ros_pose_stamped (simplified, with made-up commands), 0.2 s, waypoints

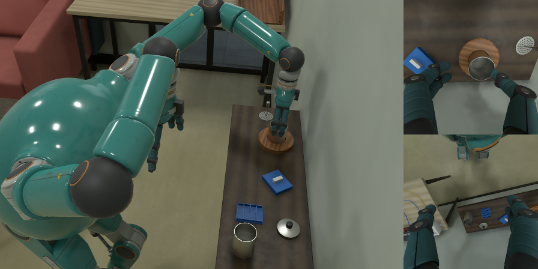R 302 -31 297, 0 0 -100, 0 100 0, 126, tips 0 -75 146, 12 74 147, -12 74 147. L 528 369 107, 0 0 -100, -10 100 0, 72, tips 0 45 145, 12 -44 147, -12 -44 147. Base. Camera 582 -670 950, -21 71 -67, 95 31 3
right_pose: {position: {x: 0.3024, y: -0.0307, z: 0.2966}, orientation: {x: 0.000, y: 1.000, z: 0.000, w: 0.000}}
right_gripper: {position: 0.1261}
right_thumb: {thumb_x: 0.0000, thumb_y: -0.0749, thumb_z: 0.1456}
right_index: {index_x: 0.0115, index_y: 0.0736, index_z: 0.1467}
right_middle: {middle_x: -0.0115, middle_y: 0.0736, middle_z: 0.1467}
left_pose: {position: {x: 0.5285, y: 0.3685, z: 0.1069}, orientation: {x: -0.049, y: 0.999, z: -0.002, w: 0.001}}
left_gripper: {position: 0.0719}
left_thumb: {thumb_x: 0.0000, thumb_y: 0.0451, thumb_z: 0.1454}
left_index: {index_x: 0.0115, index_y: -0.0441, index_z: 0.1467}
left_middle: {middle_x: -0.0115, middle_y: -0.0437, middle_z: 0.1467}
base: {forward: 0.0000, left: 0.0000, turn_left: 0.000}

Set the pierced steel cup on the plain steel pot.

right_pose: {position: {x: 0.3026, y: -0.0309, z: 0.2965}, orientation: {x: 0.000, y: 1.000, z: 0.000, w: 0.000}}
left_pose: {position: {x: 0.5281, y: 0.3177, z: 0.1205}, orientation: {x: -0.042, y: 0.999, z: -0.004, w: 0.000}}
left_gripper: {position: 0.0740}
left_thumb: {thumb_x: 0.0000, thumb_y: 0.0459, thumb_z: 0.1454}
left_index: {index_x: 0.0115, index_y: -0.0452, index_z: 0.1467}
left_middle: {middle_x: -0.0115, middle_y: -0.0448, middle_z: 0.1467}
base: {forward: -0.0001, left: 0.0003, turn_left: 0.000}
